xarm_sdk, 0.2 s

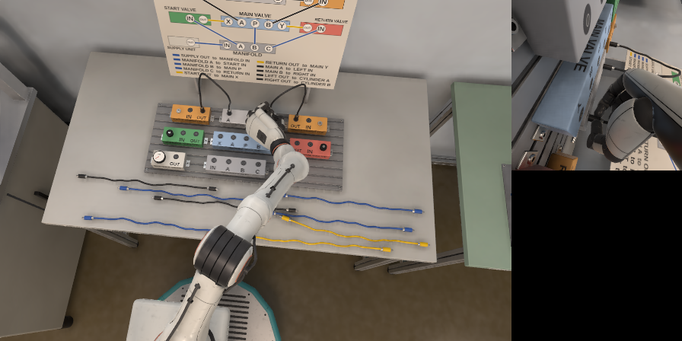R 836 -177 61, 86 -21 -48, 27 96 6, 0, tips 23 52 154, 26 79 156, 9 63 91, -14 60 81, -31 59 73. Base. Camera 220 -191 1230, 32 3 -95, 10 -100 0
arm.set_servo_cartesian([836.5, -177.4, 60.9, 172.6, 61.3, 158.1])
arm.set_gripper_position(0)
arm.move_thumb(23.0, 52.3, 154.1)
arm.move_index(25.9, 79.2, 156.2)
arm.move_middle(9.4, 63.1, 90.9)
arm.move_ring(-14.4, 59.9, 80.6)
arm.move_little(-31.0, 58.8, 73.2)
base.move(0.0, 0.0, 0.0)

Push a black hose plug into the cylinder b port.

arm.set_servo_cartesian([836.9, -177.7, 62.0, 172.8, 61.4, 158.3])
arm.set_gripper_position(25)
arm.move_thumb(24.6, 46.7, 154.1)
arm.move_index(25.2, 87.2, 156.2)
arm.move_middle(8.8, 61.4, 101.0)
arm.move_ring(-14.5, 57.8, 88.2)
arm.move_little(-29.5, 55.2, 82.5)
base.move(0.1, 0.2, 0.0)
